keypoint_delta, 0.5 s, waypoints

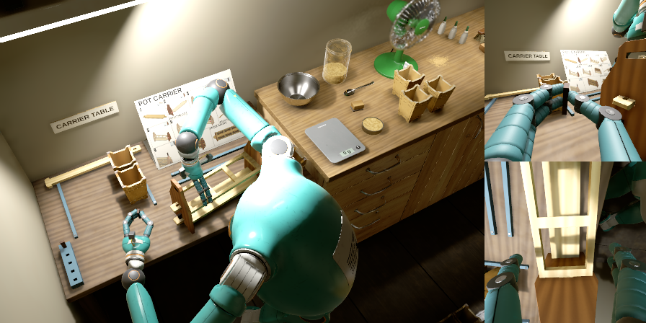R -196 1286 1003, 2 100 0, 62 -1 -78, 126, tips 0 -76 145, 12 74 147, -12 74 147. L -385 1292 894, -7 -7 100, 100 7 7, 2, tips 0 10 145, 12 -8 146, -12 -9 146. Base. Camera 1443, -2 75 66, 100 2 0

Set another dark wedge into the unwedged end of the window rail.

R500500500t500500500i500500500m500499500 L476465518619520465632522484t500481490i500516492m500517492
